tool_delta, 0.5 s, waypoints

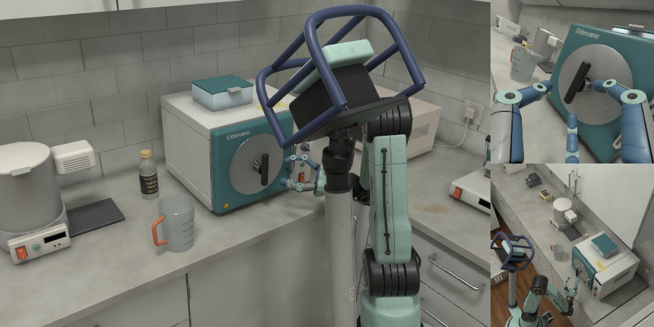R 131 644 1129, -98 -7 20, 19 9 98, 70, tips 0 -43 146, 37 22 146, -37 22 147. Camera 794, 0 47 88, 100 -1 0

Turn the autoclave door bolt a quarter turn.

R500497493500500500499t500500500i500500500m500500500
